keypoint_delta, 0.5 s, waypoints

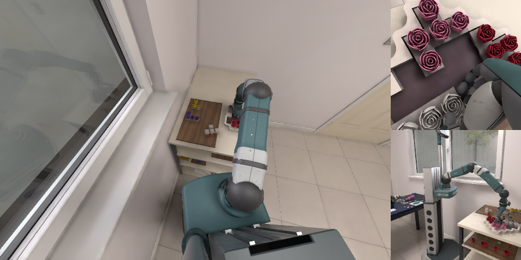R 310 767 704, -6 78 62, 9 62 -78, 23, tips 17 20 107, 17 73 108, 6 44 73. Base. Camera 805, 0 83 56, 100 0 0

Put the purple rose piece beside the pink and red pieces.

R500460500500497503500503497t500500501i500500500m500500500 B500500500
